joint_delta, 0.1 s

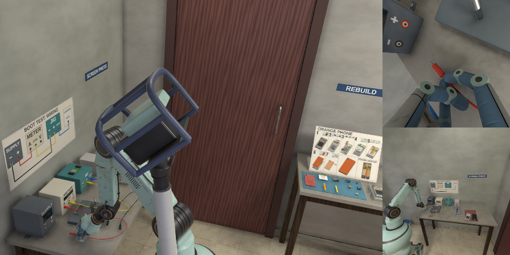R joints 20 37 135 156 41 4, 445 -117 825, 64 0 -77, -77 -1 -64, 11, tips 0 25 107, 8 0 140, -7 0 140. Torso joints 278. Base. Camera -250 989 2006, 17 -88 -43, -97 -22 8

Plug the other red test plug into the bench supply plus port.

R511431518451456539489t500500500i489500494m511499493 B500500500
